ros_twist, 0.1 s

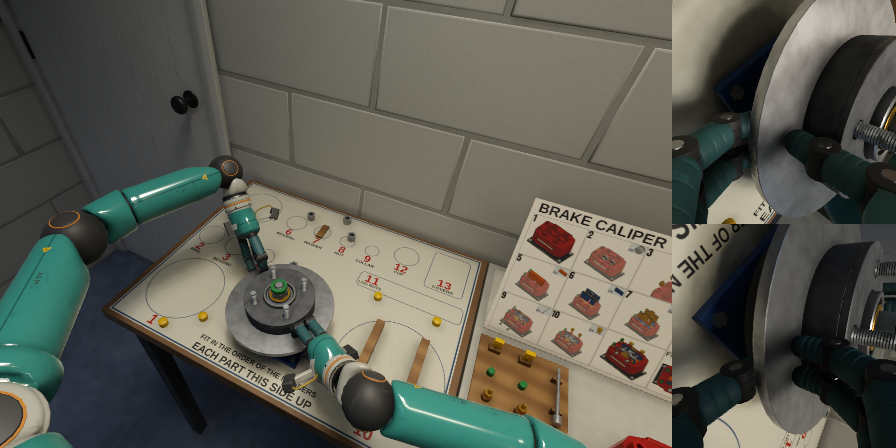R 443 58 74, 47 68 -56, 31 47 83, 12, tips 0 -16 144, 12 13 145, -12 13 145. L 541 211 77, -38 -58 -72, -40 -60 69, 10, tips 0 9 141, 12 -18 147, -12 -18 147. Base. Camera 119 -127 710, 68 28 -67, 42 -91 5

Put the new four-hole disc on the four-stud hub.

right_twist: {linear: {x: -0.003, y: -0.013, z: -0.002}, angular: {x: 0.00, y: 0.00, z: 0.00}}
right_gripper: {position: 0.017}
right_thumb: {thumb_x: 0.000, thumb_y: -0.017, thumb_z: 0.004}
right_index: {index_x: 0.000, index_y: 0.014, index_z: 0.001}
right_middle: {middle_x: 0.000, middle_y: 0.024, middle_z: 0.002}
left_twist: {linear: {x: 0.011, y: 0.005, z: -0.001}, angular: {x: 0.00, y: 0.00, z: 0.00}}
left_gripper: {position: 0.014}
left_thumb: {thumb_x: 0.000, thumb_y: 0.013, thumb_z: 0.009}
left_index: {index_x: 0.000, index_y: -0.019, index_z: 0.001}
left_middle: {middle_x: 0.000, middle_y: -0.019, middle_z: 0.001}
cmd_vel: {linear: {x: 0.000, y: 0.000}, angular: {z: 0.00}}
